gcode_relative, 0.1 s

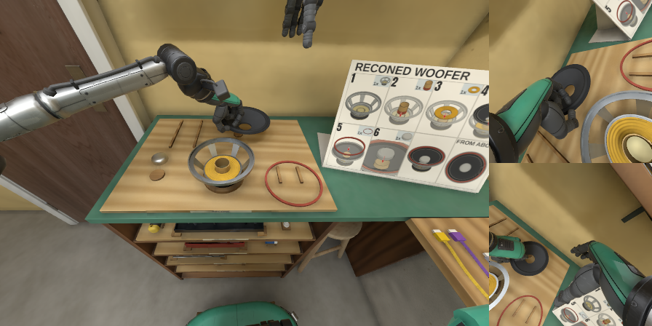R 565 -159 326, 0 0 -100, 100 0 0, 96, tips 15 -12 123, 21 106 124, 4 106 125, -13 107 122, -28 104 102. L 589 -21 96, 3 -4 -100, -65 76 -5, 4, tips 18 -33 107, 18 -59 109, 6 -45 63, -10 -42 56, -22 -42 51. Camera 170 -10 378, 69 -9 -72, -11 -99 2

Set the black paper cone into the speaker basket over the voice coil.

T1 G91 G1 X0.0 Y0.1 Z0.0
T2 G91 G1 X-13.7 Y7.7 Z8.8 A0.1 B0.3 C-0.6 S0.0
